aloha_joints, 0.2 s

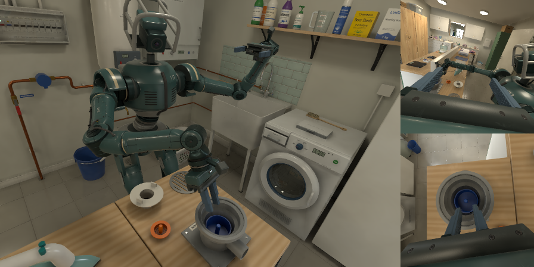R joints 76 28 -60 71 -120 84 26, 658 -190 130, 42 8 -90, 16 -99 -1, 26. L joints 70 53 -9 92 -42 85 -26, 389 249 499, 6 -100 -7, -100 -6 -1, 110. Torso joints 419. Base. Camera 906 -549 595, -59 65 -48, 69 72 11
[1.227, 0.926, -0.157, 1.599, -0.728, 1.488, -0.448, 1.00, 1.333, 0.496, -1.055, 1.231, -2.103, 1.463, 0.447, 0.23, 0.419, 0.000, 0.000, 0.000]

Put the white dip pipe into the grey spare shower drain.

[1.227, 0.926, -0.157, 1.599, -0.728, 1.488, -0.448, 1.00, 1.268, 0.668, -1.019, 1.519, -2.063, 1.490, 0.498, 0.40, 0.419, 0.000, 0.000, 0.000]
